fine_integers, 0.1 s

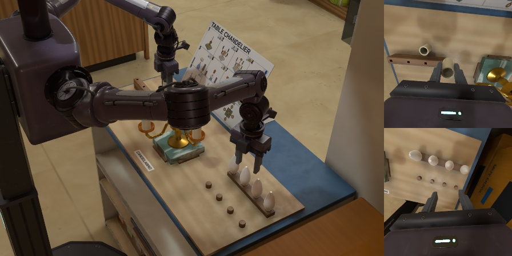R 507 -366 1006, 0 1 -100, 35 -94 -1, 52. L 544 215 937, 0 0 -100, 0 -100 0, 29. Base. Camera -199 -1228 2022, 40 67 -62, 86 -50 1
50668,-36634,100648,-30845,-5563,29,5240,54371,21526,93736,-31408,-59,-10,2885,0,0,0

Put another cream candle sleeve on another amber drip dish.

50678,-36616,100655,-30855,-5567,23,5240,53338,20191,98924,-31404,-58,-13,0,1,2,2
